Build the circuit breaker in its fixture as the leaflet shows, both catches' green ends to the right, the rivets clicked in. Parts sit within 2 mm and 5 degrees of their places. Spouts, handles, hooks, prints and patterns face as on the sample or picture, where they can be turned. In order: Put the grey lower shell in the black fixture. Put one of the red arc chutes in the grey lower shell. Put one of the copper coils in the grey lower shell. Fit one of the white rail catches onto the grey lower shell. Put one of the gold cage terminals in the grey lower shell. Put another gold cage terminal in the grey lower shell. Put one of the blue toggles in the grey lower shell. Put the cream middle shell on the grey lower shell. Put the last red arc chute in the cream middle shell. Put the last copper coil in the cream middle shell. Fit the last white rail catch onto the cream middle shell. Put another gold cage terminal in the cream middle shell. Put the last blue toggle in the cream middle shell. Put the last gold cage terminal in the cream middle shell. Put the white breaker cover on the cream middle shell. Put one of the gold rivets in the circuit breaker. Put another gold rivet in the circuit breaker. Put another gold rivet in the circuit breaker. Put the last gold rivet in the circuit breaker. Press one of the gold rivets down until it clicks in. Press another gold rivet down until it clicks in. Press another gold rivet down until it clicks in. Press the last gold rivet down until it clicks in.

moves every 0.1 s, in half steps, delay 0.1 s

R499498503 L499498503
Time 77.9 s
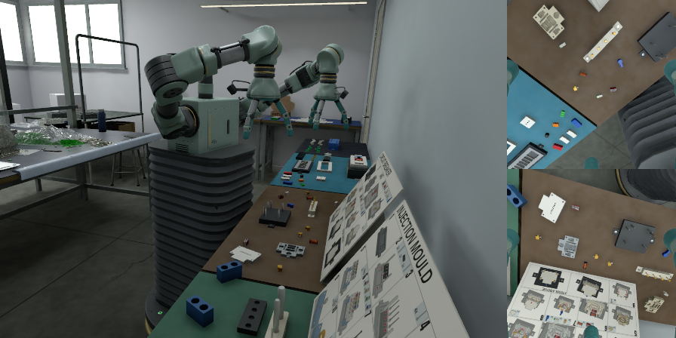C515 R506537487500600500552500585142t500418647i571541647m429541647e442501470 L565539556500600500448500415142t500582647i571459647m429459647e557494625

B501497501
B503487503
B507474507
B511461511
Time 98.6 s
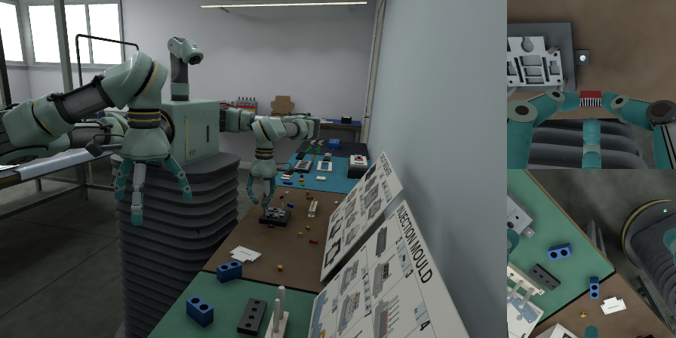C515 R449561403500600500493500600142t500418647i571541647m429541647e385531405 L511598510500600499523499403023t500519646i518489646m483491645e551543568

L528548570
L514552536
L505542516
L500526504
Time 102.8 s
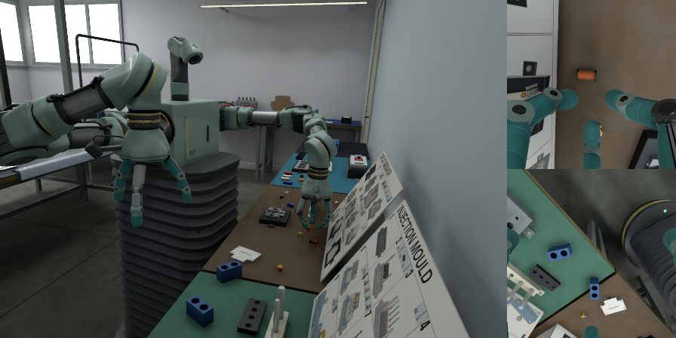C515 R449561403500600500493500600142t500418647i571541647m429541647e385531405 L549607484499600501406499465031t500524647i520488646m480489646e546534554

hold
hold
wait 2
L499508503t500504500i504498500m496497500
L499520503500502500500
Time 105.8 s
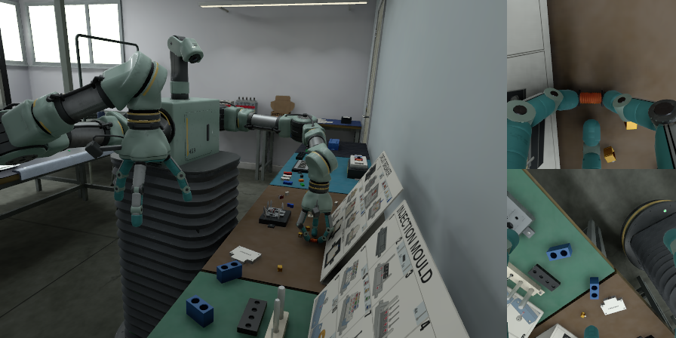C515 R449561403500600500493500600142t500418647i571541647m429541647e385531405 L550615483500600500404500471028t500521646i519488647m482489646e546542552

L468420554500560500500
L453422578500586500500
L441436597501608502500
L435452606500620500500
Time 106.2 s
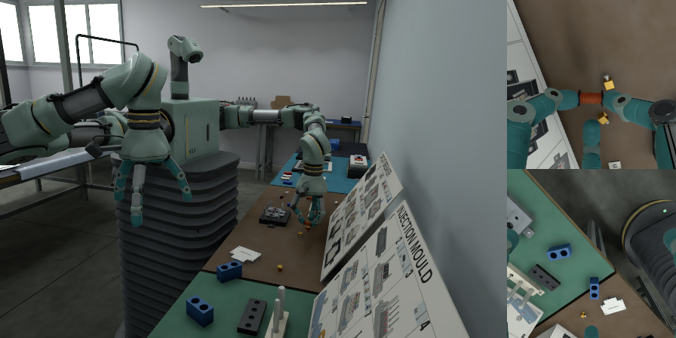C515 R449561403500600500493500600142t500418647i571541647m429541647e385531405 L545604491500600500400500503028t500521646i519488647m481489646e548533559

L433468610501624502500
L431480611501626502500
L434496607501622502500
L436510603501618502500
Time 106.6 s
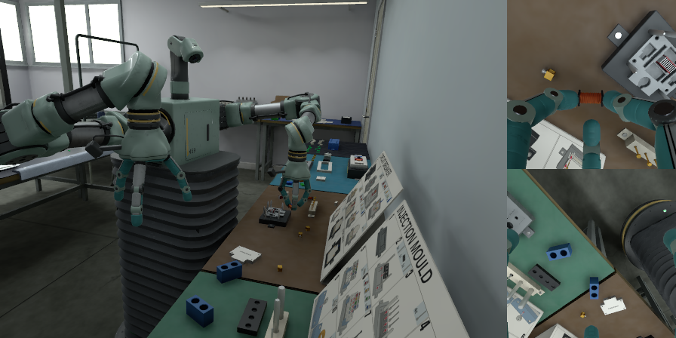C515 R449561403500600500493500600142t500418647i571541647m429541647e385531405 L535599508500600500425500566028t500521646i519488647m481489646e551524573

L447524587501600502500
L460538567501574502500
L476544540500544500500
L487548520500522500500
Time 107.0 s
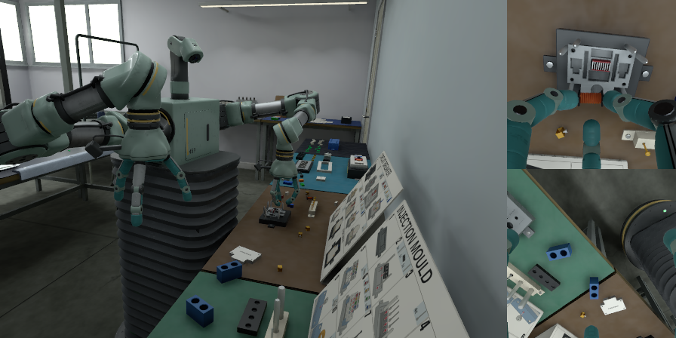C515 R449561403500600500493500600142t500418647i571541647m429541647e385531405 L526603521500600500469500595028t500521646i519488647m481489646e552522583

L494540509
hold
hold
L499500503
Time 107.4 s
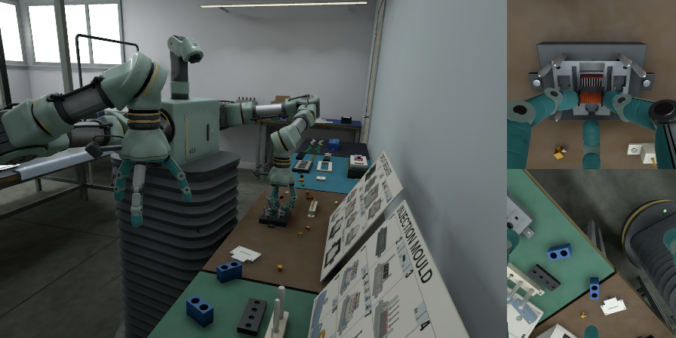C515 R449561403500600500493500600142t500418647i571541647m429541647e385531405 L525609523500600500475500597028t500521646i519488647m481489646e552526583

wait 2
L499500503
L500502504
L500504504
hold
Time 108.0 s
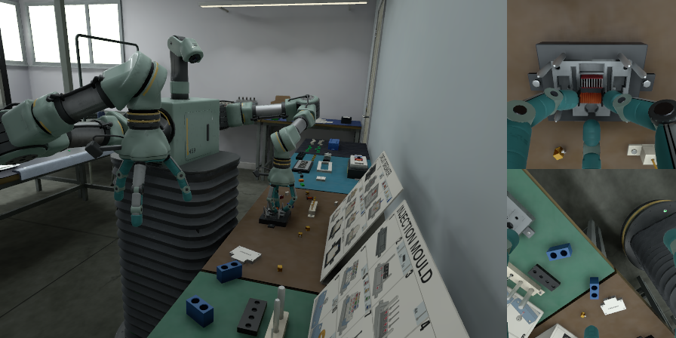C515 R449561403500600500493500600142t500418647i571541647m429541647e385531405 L525609523500600500475500597028t500521646i519488647m481489646e552526583

L499504503
hold
L498502501
hold
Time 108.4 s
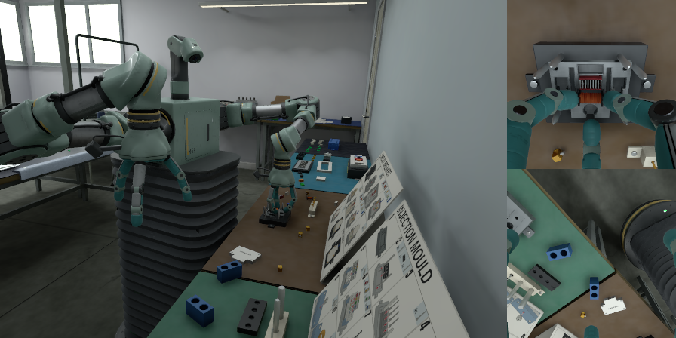C515 R449561403500600500493500600142t500418647i571541647m429541647e385531405 L525610523500600500475500597028t500521646i519488647m481489646e553527583

hold
L499498503
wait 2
Lt500499500
Lt500499500i499500500
Lt500502500i501499500m499499500
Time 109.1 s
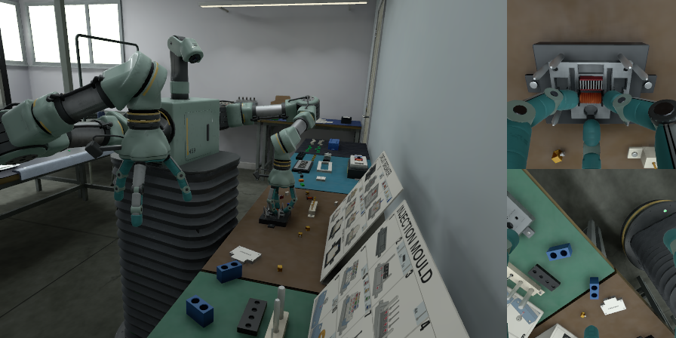C515 R449561403500600500493500600142t500418647i571541647m429541647e385531405 L525611523500600500475500597028t500521647i519488647m481489646e553527583

Lt500503500i503498500m497498500
Li503499500m498499500
Lt500503500
Lm499499501
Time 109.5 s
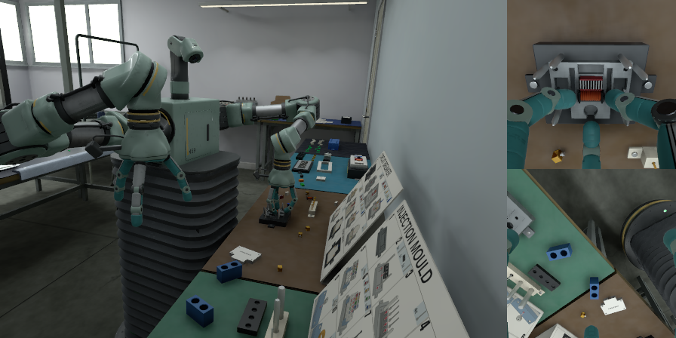C515 R449561403500600500493500600142t500418647i571541647m429541647e385531405 L525611523500600500475500597034t500525647i522486647m479488646e553527583

hold
L499490503m499499501
L499476503i500501500m499500500
L500462507500496500500m499500500
L502454518500488500500
L508458542500472500500
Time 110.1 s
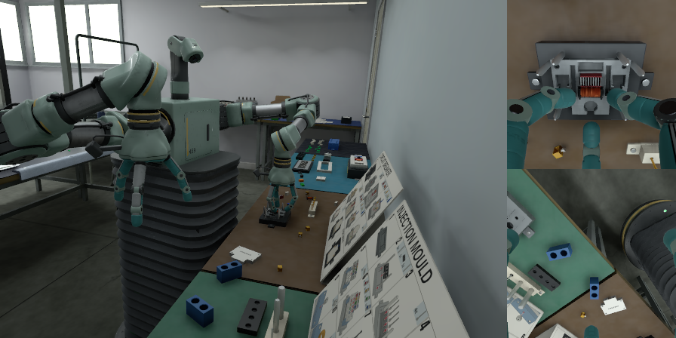C515 R449561403500600500493500600142t500418647i571541647m429541647e385531405 L526608523500600500474500597035t500526647i522487647m478487646e552525584

L517466575500450500500
L524476611500424500500
L532484641500404500500
L537492660500390500500
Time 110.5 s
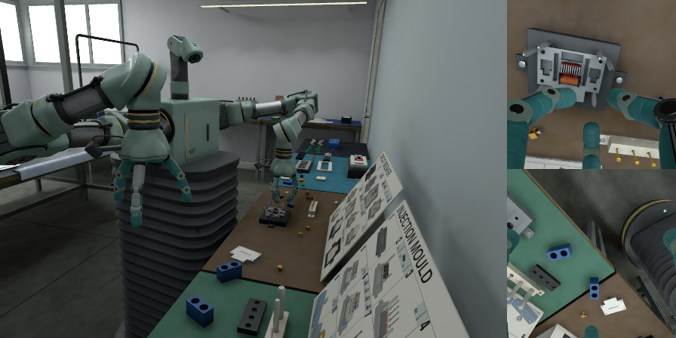C515 R449561403500600500493500600142t500418647i571541647m429541647e385531405 L528602532500600500453500589036t500526647i522487647m478487646e552523595

L539498668500386500500
L537506669501384502500
L537512669501384502500
L537518660500388500500
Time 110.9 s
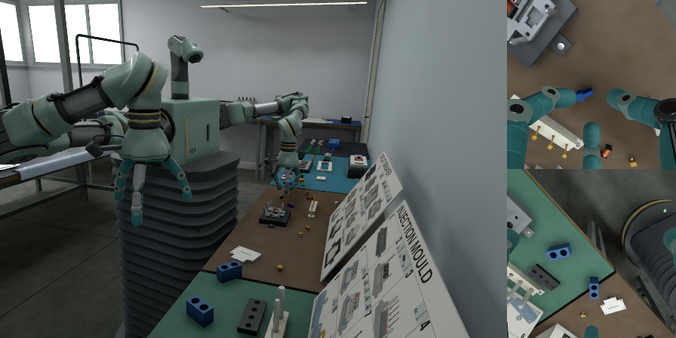C515 R449561403500600500493500600142t500418647i571541647m429541647e385531405 L534602558500600500411500545036t500526647i522487647m478487646e545526625

L532526646502398499500
L525530617502418499500
L517534582502444499500
L509528547502468499500
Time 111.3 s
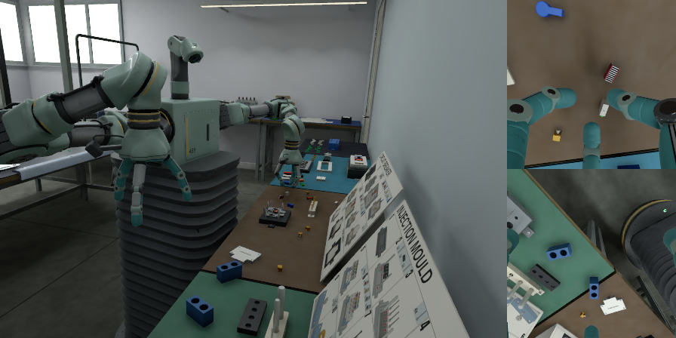C515 R449561403500600500493500600142t500418647i571541647m429541647e385531405 L540606582500600499401500488036t500526647i522487647m478487646e530533650

hold
L501506509500494500500
L499500503
hold
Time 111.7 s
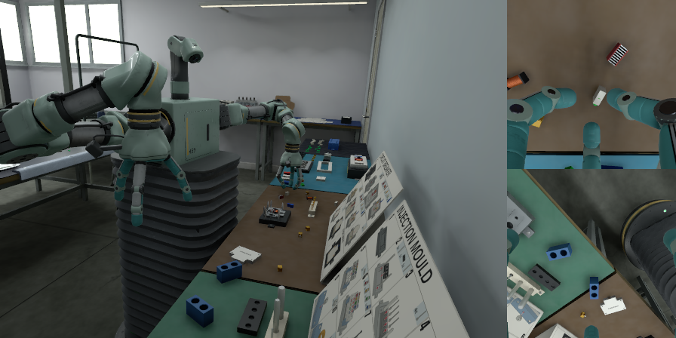C515 R449561403500600500493500600142t500418647i571541647m429541647e385531405 L541609587500600500403500474036t500526647i522487647m478487646e526536655

hold
L498508501500496500500t500501500i501499500m499499500e502514499
L498518501500490500500
L499528503500488500500
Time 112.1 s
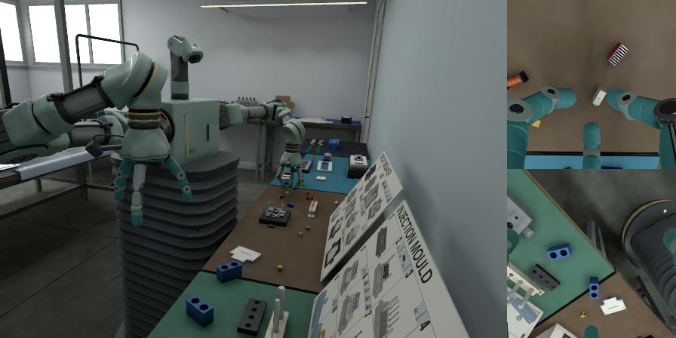C515 R449561403500600500493500600142t500418647i571541647m429541647e385531405 L541610588500600500404500473036t500526647i523487647m477487646e526536655

L499530503500488500500
L501528502
L498526501
L498516501
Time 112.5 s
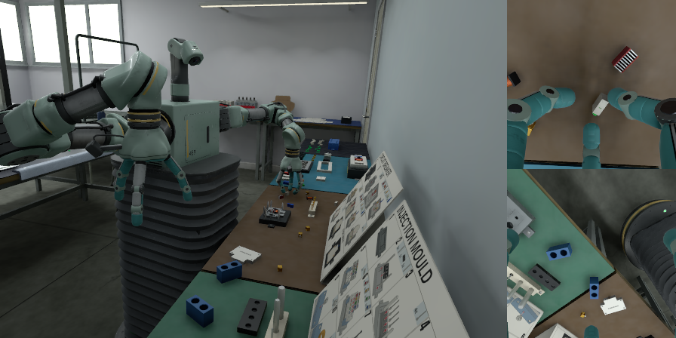C515 R449561403500600500493500600142t500418647i571541647m429541647e385531405 L541615588500600500405500467038t500527647i523486647m477486646e526539655

hold
hold
hold
Lt500496500i496502500m503502500
Lt500495500i496503500m504502500
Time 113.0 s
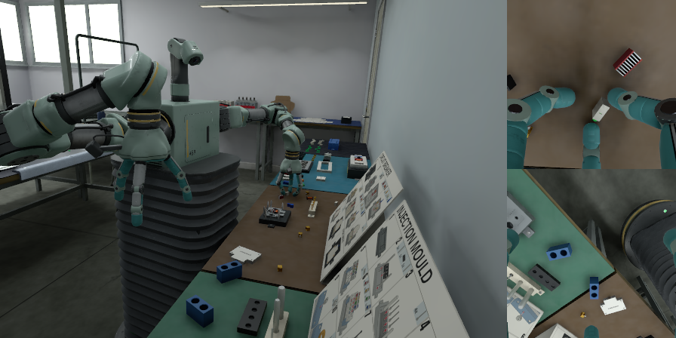C515 R449561403500600500493500600142t500418647i571541647m429541647e385532405 L541617588500600500406500467038t500527647i523486647m477486646e526540654

Lt500495500i496503500m504502500
Lt500495500i495503500m504502500
Lt500495500m504503500
Lt500499500i499501500m502501500
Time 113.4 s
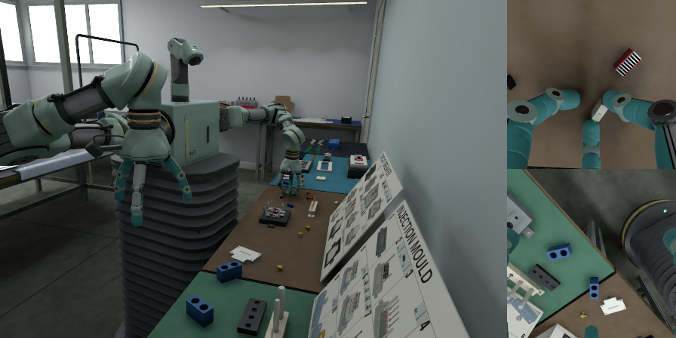C515 R449561403500600500493500600142t500418647i571541647m429541647e385532405 L541617588500600500406500467026t500521647i518490647m481489647e526540654

Lt500499499i499500499m501501499
L499486498500496500500
L497472495500490500500
L490454480500466500500
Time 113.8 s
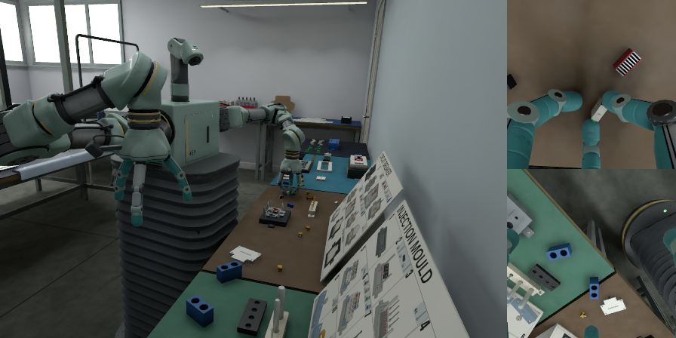C515 R449561403500600500493500600142t500418647i571541647m429541647e385532405 L541616588500600500406500466025t500520647i516490646m481489646e526540654

L482446464500440500500
L474446445500408500500
L469452434500388500500
L466462425500374500500e556488428
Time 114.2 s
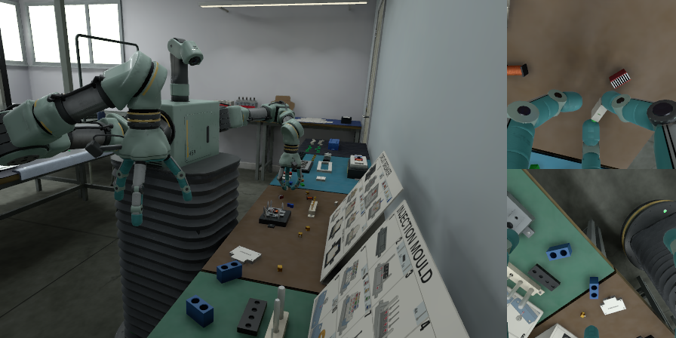C515 R449561403500600500493500600142t500418647i571541647m429541647e385532405 L539608582500600500422500437025t500520646i516490646m481489646e529538652

L465470423500370500500
L463476424500368500500
L463478424500366500500
L463480424500366500500
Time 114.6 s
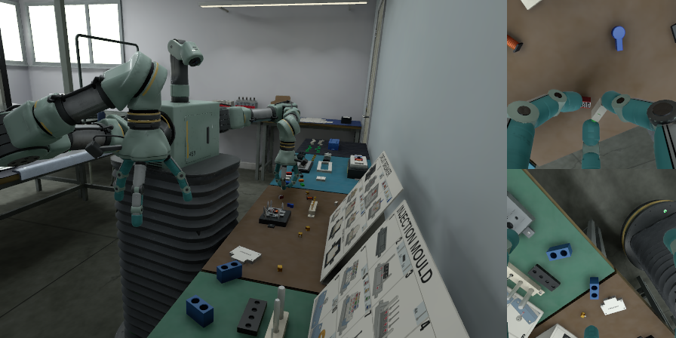C515 R449561403500600500493500600142t500418647i571541647m429541647e385532405 L533603569500600500482500402025t500520646i516490646m481489646e538536640

L465482423500366500500
L465486423500368500500
L465488423498368501500
L465490423498368501500
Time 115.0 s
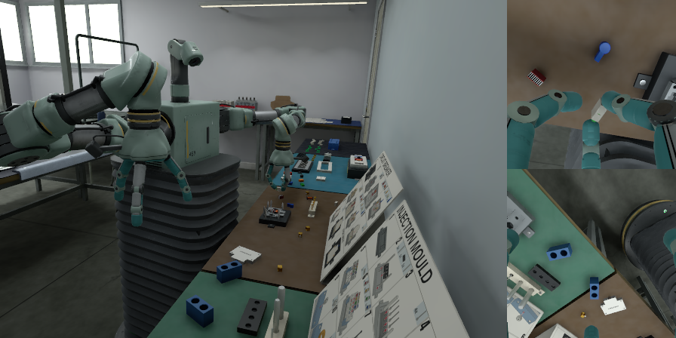C515 R449561403500600500493500600142t500418647i571541647m429541647e385532405 L528601557500600501552500415025t500520646i516490646m481489646e546539626

L465492423500366500500
L463494424500366500500
L463496424500366500500
L465498423499368498500
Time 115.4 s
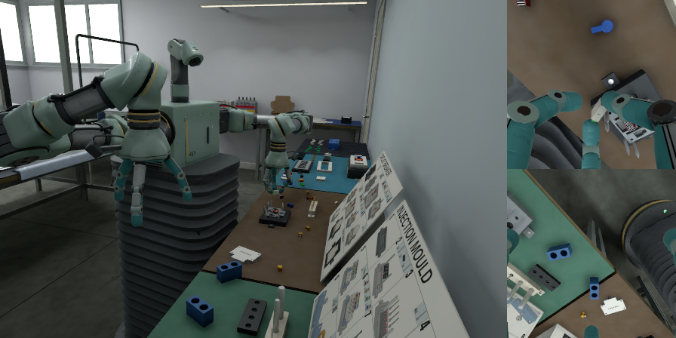C515 R449561403500600500493500600142t500418647i571541647m429541647e385532405 L522600544500600500596500472025t500520646i516490646m481489646e551545609

L466500425500368500500
L466504429500374500500
L468510435500384500500m501502499
L476522451500412500500
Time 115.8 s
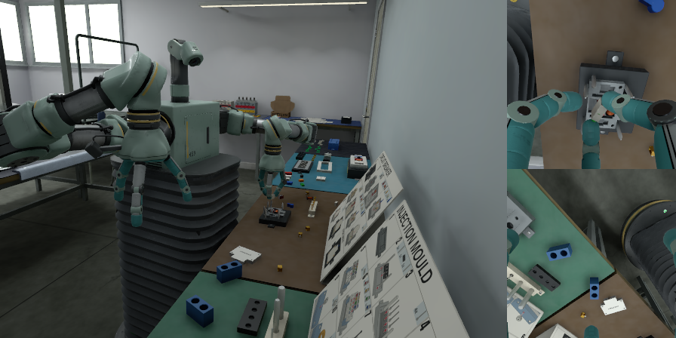C515 R449561403500600500493500600142t500418647i571541647m429541647e385532405 L517600532500600501591500541025t500520646i516490646m481489646e553552592

L482532469500442500500
L491542487498470501500
L495542496
L498532501497496499500
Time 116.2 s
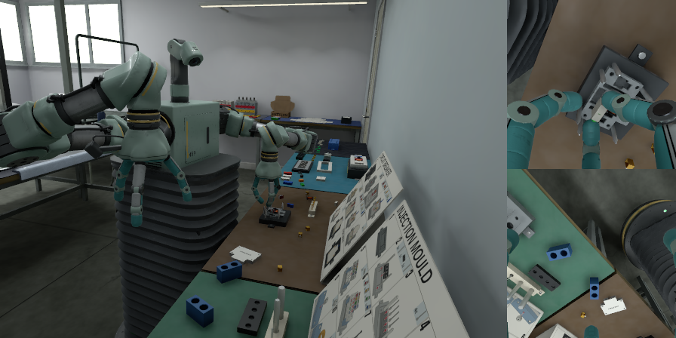C515 R449561403500600500493500600142t500418647i571541647m429541647e385532405 L514606526499600501572500569025t500520646i516490646m481489646e552560583

L499516503499498498500
hold
hold
hold
hold
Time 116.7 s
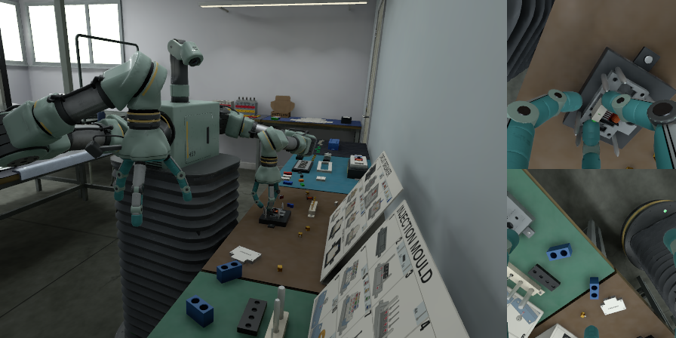C515 R449561403500600500493500600142t500418647i571541647m429541647e385532405 L514609526500600500571500570025t500520646i516490646m481489646e551563584

L499500503500504500500
L500502504
L500504504500504500500
L500504504
L498504504500502500500
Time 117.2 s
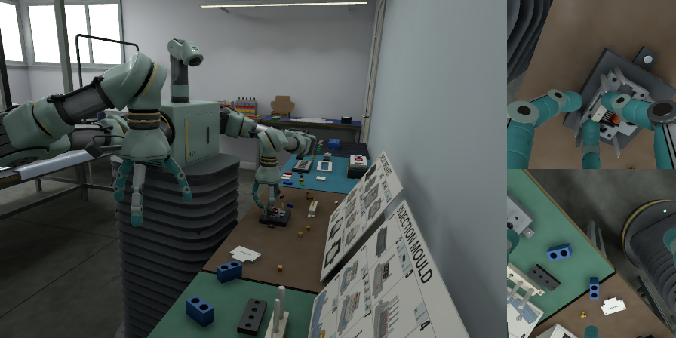C515 R449561403500600500493500600142t500418647i571541647m429541647e385532405 L514609526500600500573500569025t500520646i516490646m481489646e551563584

L498504504
hold
L498502501
hold
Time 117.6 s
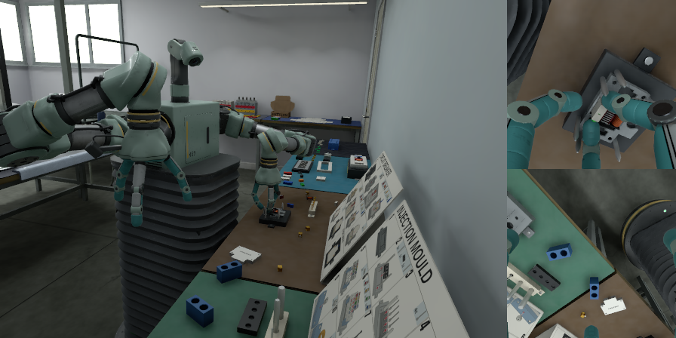C515 R449561403500600500493500600142t500418647i571541647m429541647e385532405 L514610526500600500573500568025t500520646i516490646m481489646e551563584

hold
hold
Lm501501500
Lt500499500
Lt500501500i501500500m499500500
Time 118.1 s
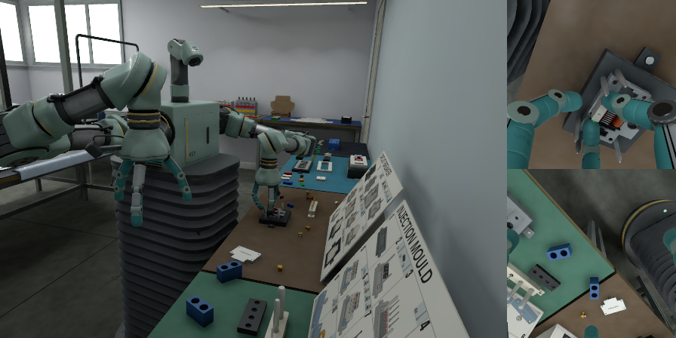C515 R449561403500600500493500600142t500418647i571541647m429541647e385532405 L514611526500600500573500568025t500520646i516490646m481489646e551564584

Lt500503500i502499500m498499500
Lt500503500i503498500m497498500
Lm498499500
Lt500502500i503498500m499500500
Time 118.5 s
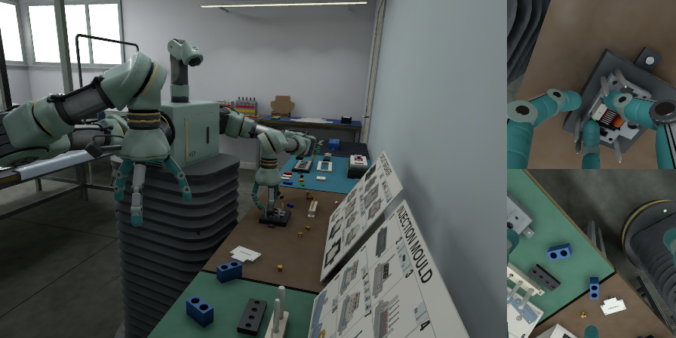C515 R449561403500600500493500600142t500418647i571541647m429541647e385532405 L514611526500600500573500568029t500523647i518490646m480488646e551564584

hold
L499494503i502499501
L499484503
L501470502
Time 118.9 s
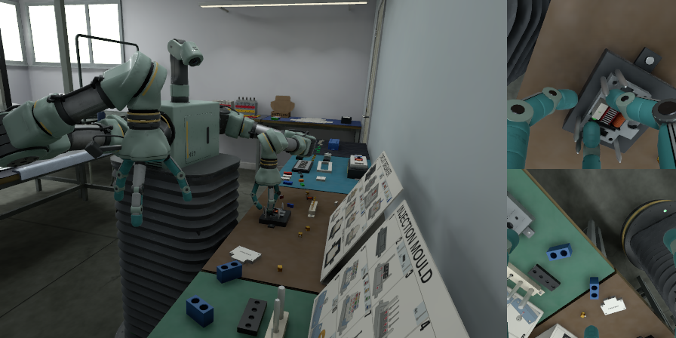C515 R449561403500600500493500600142t500418647i571541647m429541647e385532405 L514610526500600500573500568033t500524647i521488646m478488646e551564584

L504458495500504500500
L510452486500510500500
L528458463500528500500
L549466435500546500500
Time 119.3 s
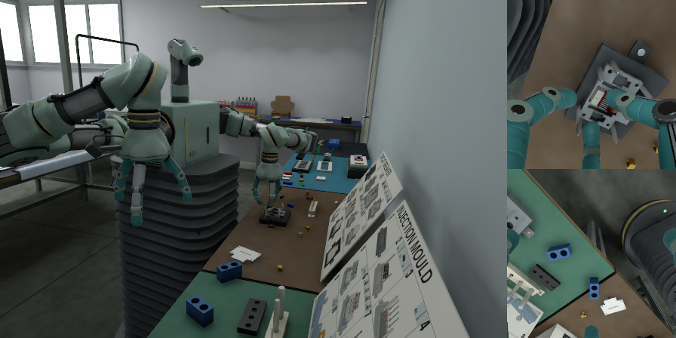C515 R449561403500600500493500600142t500418647i571541647m429541647e385532405 L515605525500600500575500566034t500524647i521487647m478488646e552560583

L570478405500566500500
L584488386500578500500
L592500377497584499500
L591512379497584499500
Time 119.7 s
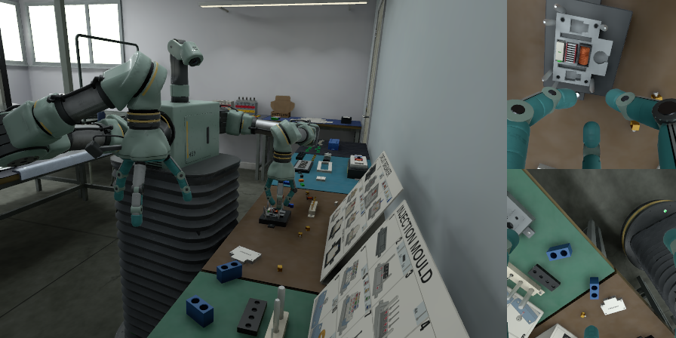C515 R449561403500600500493500600142t500418647i571541647m429541647e385532405 L526601510500600501593500536034t500524647i521487647m478488646e552551575

L579522397497574499500
L562532419499558498500
L540536451499536498500
L520536475499520498500
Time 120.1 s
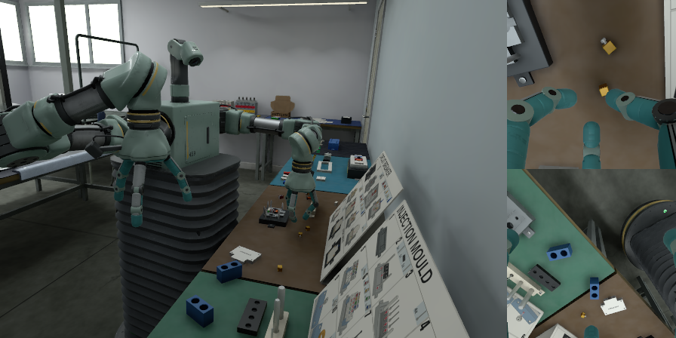C515 R449561403500600500493500600142t500418647i571541647m429541647e385532405 L539605493499600501600501498034t500525647i521487647m478488646e550546563

L507526493
hold
hold
hold
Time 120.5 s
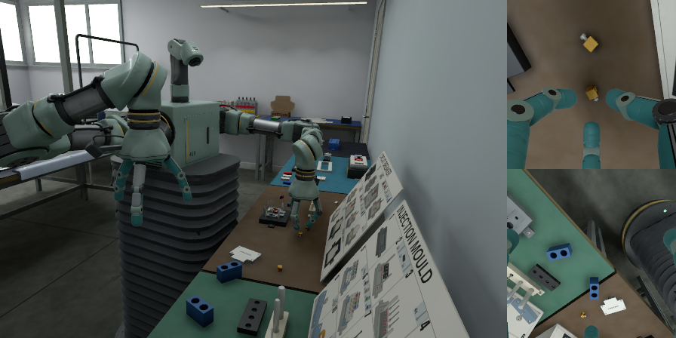C515 R449561403500600500493500600142t500418647i571541647m429541647e385532405 L540609491500600501600500492034t500525647i521487647m478488646e549549560

hold
L497508502498504501500t500499499i498502499m501501499
L498518504498508501500t500495498i493504497m506503498
L498528504498510501500t500499500i498501499m501500500
L499532503500508500500t500496499i495503498m505503498
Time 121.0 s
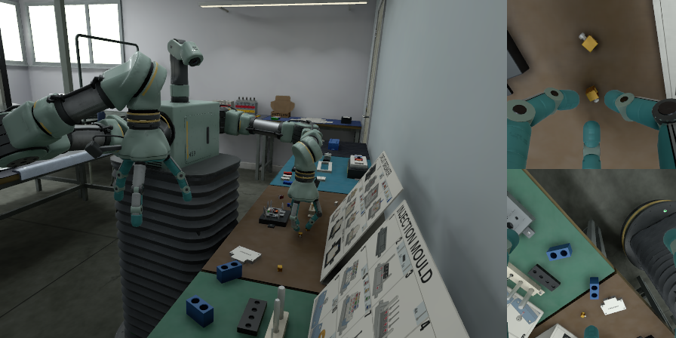C515 R449561403500600500493500600142t500418647i571541647m429541647e385532405 L540611491500600500599500489027t500522645i518490645m481489645e549550561

L499530503t500493498i492505497m509505497
L498524501t500501501i501500501m500500501
L499514503499502498500t500498499i497502499m503502499
Lt500502501i503498502m497499502
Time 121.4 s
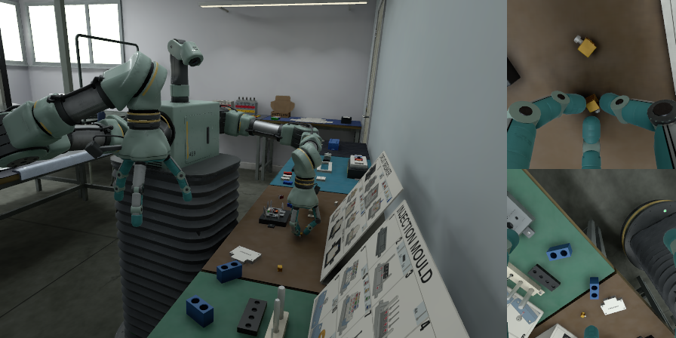C515 R449561403500600500493500600142t500418647i571541647m429541647e385532405 L540616491500600500599500487019t500519645i514492644m485491645e548553561

Lt500501501i503498502m497498502
L499498503
hold
hold
Lt500496500i496502500m504503500
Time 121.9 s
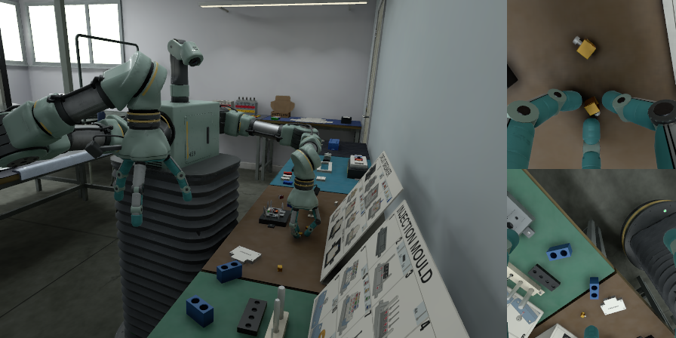C515 R449561403500600500493500600142t500418647i571541647m429541647e385532405 L540617491500600500599500486025t500521646i517490646m482490647e548553561

hold
Lt500496500m505503500
Lt500496500i496502500m505502500
Lt500496500i497502500
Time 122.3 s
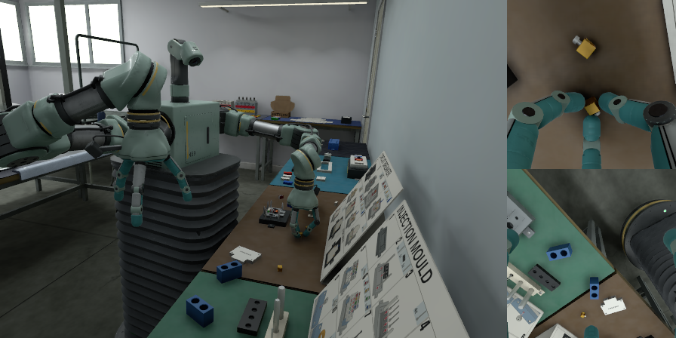C515 R449561403500600500493500600142t500418647i571541647m429541647e385532405 L540617491500600500599500486016t500517646i514492646m486492647e548553561

Lt500499500i498501499m503501499
Lt500499500i498501499m502502499
hold
L498490504500498500500t500499499m501501499
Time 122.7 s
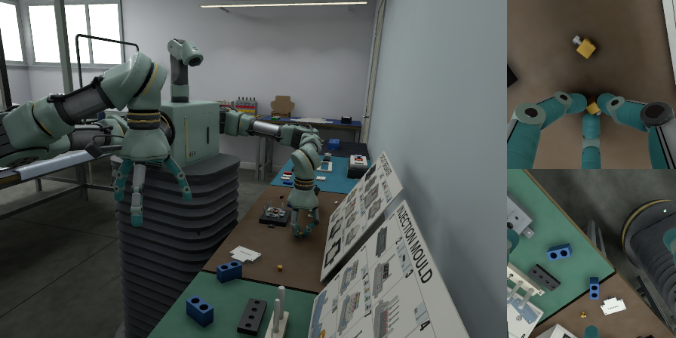C515 R449561403500600500493500600142t500418647i571541647m429541647e385532405 L540617491500600500599500486013t500515647i512493646m488493647e548553561

L498474504
L493452514500486500500
L486432533500470500500
L471424562500442500500
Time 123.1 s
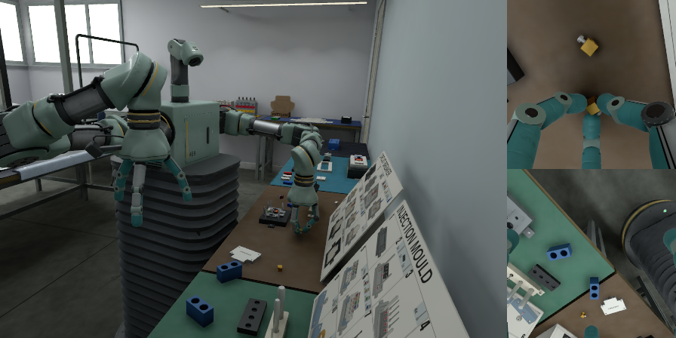C515 R449561403500600500493500600142t500418647i571541647m429541647e385532405 L540613492500600500599500490012t500515646i512493646m488493646e549552561

L459428591500414500500i499501500
L450442614500392500500e518512586
L443458625500380500500
L440478629501376502500i499501499
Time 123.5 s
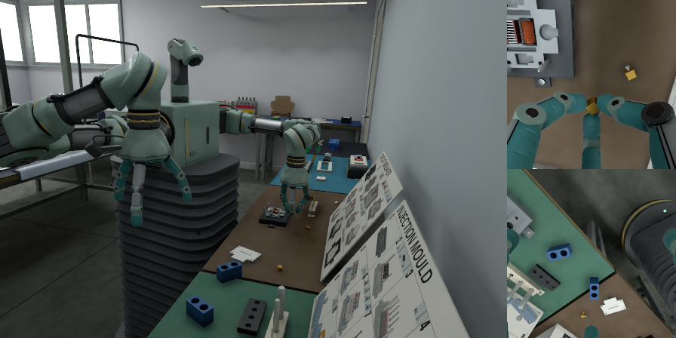C515 R449561403500600500493500600142t500418647i571541647m429541647e385532405 L534602505501600500594499535013t500515646i512493647m488493646e552548571

L442496628501376502500
L448514615501388502500
L456530595501406502500
L470540567501434502500
